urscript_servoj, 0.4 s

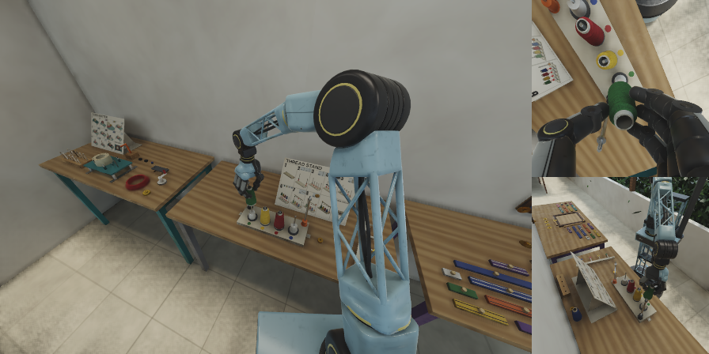R joints -8 30 26 97 -15 57 -89, 658 306 222, 0 0 -100, -63 78 0, 37, tips 0 -28 176, 30 21 177, 0 33 179, -30 21 177. Torso joints 487. Base. Camera 25 206 827, 77 3 -64, 3 -100 0
servoj([-0.1383, 0.5209, 0.4528, 1.6957, -0.2662, 0.9905, -1.5607])
rq_move(192)
set_thumb([0.000, -0.028, 0.176])
set_index([0.030, 0.021, 0.177])
set_middle([0.000, 0.033, 0.179])
set_ring([-0.030, 0.021, 0.177])
set_torso([0.487])
set_base([0.000, 0.000, 0.0000])

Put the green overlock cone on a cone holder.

servoj([-0.1558, 0.5340, 0.4274, 1.7011, -0.2608, 0.9675, -1.5681])
rq_move(217)
set_thumb([0.000, -0.023, 0.175])
set_index([0.030, 0.023, 0.177])
set_middle([0.000, 0.020, 0.176])
set_ring([-0.030, 0.023, 0.177])
set_torso([0.488])
set_base([0.000, 0.000, 0.0003])
